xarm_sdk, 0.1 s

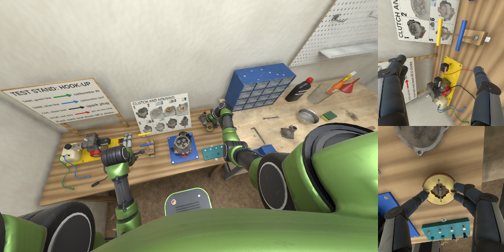R 594 -297 882, 0 0 -100, -13 -99 0, 50, tips 0 -34 145, 12 32 146, -12 33 147. L 447 246 1077, 76 5 -64, -64 -4 -76, 126, tips 0 75 145, 12 -74 147, -12 -74 147. Base. Head -12 58. Camera 102 -15 1763, 52 -11 -85, -21 -98 0
right.set_servo_cartesian([594.4, -296.8, 882.0, 179.9, 0.3, -7.3])
right.set_gripper_position(334)
right.move_thumb(0.0, -34.2, 145.3)
right.move_index(11.5, 32.3, 146.4)
right.move_middle(-11.5, 32.7, 146.7)
left.set_servo_cartesian([447.2, 246.5, 1076.9, -130.2, 0.0, -86.0])
left.set_gripper_position(850)
left.move_thumb(0.0, 75.2, 145.4)
left.move_index(11.5, -74.1, 146.5)
left.move_middle(-11.5, -74.1, 146.5)
base.move(0.0, 0.0, 0.0)
head.move(-11.9, 58.1)

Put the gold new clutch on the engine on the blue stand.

right.set_servo_cartesian([578.0, -265.6, 914.0, 179.4, 0.4, -11.1])
right.set_gripper_position(232)
right.move_thumb(0.0, -17.3, 140.7)
right.move_index(11.5, 20.3, 143.5)
right.move_middle(-11.5, 19.7, 143.7)
left.set_servo_cartesian([446.6, 246.8, 1077.1, -130.2, 0.0, -86.1])
